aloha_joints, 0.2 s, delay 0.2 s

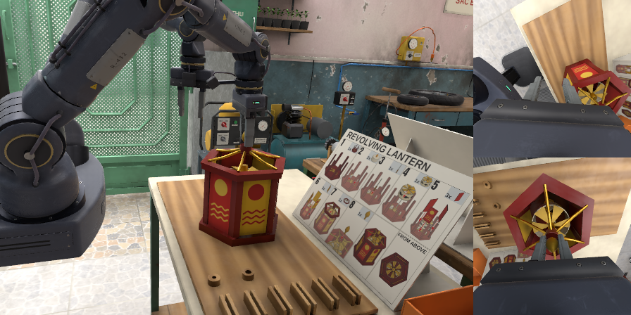R joints -6 39 22 83 -34 69 41, 517 -75 1010, 5 3 -100, 3 100 3, 23. L joints -3 24 28 100 -30 72 -75, 415 99 1044, 0 0 -100, 89 -46 0, 44. Torso joints 523. Base. Camera 181 -894 1251, 34 89 -31, 94 -34 7
[-0.052, 0.419, 0.486, 1.751, -0.516, 1.249, -1.305, 0.40, -0.113, 0.688, 0.384, 1.445, -0.596, 1.206, 0.713, 0.21, 0.523, 0.000, 0.000, 0.000]

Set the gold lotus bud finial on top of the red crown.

[-0.053, 0.415, 0.487, 1.752, -0.515, 1.251, -1.305, 0.40, -0.115, 0.675, 0.388, 1.437, -0.581, 1.225, 0.703, 0.00, 0.522, 0.000, 0.000, 0.000]
